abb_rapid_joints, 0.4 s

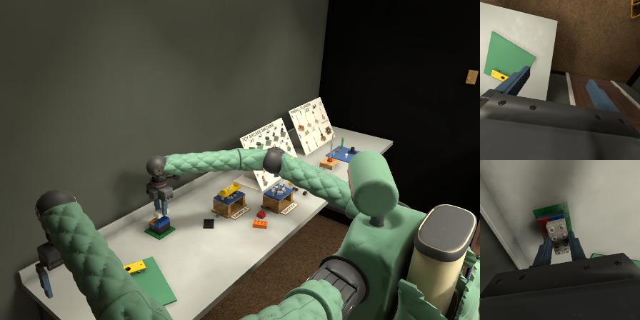R joints 97 7 -91 66 96 -93 -35, 902 146 111, 0 0 -100, -100 -8 0, 30. L joints 12 113 1 100 115 -98 10, 563 696 317, 0 0 -100, 0 100 0, 110. Torso joints 497. Base. Camera -234 1013 1009, 57 -70 -43, -77 -64 2
T_ROB_R: MoveAbsJ [97.4,6.9,-90.7,66.1,96.5,-92.6,-35.0], vmax, fine, tool0;
T_ROB_R: g_MoveTo 30.5;
T_ROB_L: MoveAbsJ [12.0,113.4,0.7,100.2,114.8,-98.1,9.7], vmax, fine, tool0;
T_ROB_L: g_MoveTo 110.0;
Set_torso [496.8];
Set_base [0.0,0.0,0.0];

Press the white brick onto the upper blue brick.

T_ROB_R: MoveAbsJ [97.1,6.7,-90.8,65.9,96.2,-92.3,-35.1], vmax, fine, tool0;
T_ROB_R: g_MoveTo 18.0;
T_ROB_L: MoveAbsJ [11.9,113.4,0.8,100.1,114.9,-98.1,9.7], vmax, fine, tool0;
Set_base [-0.1,0.0,0.0];
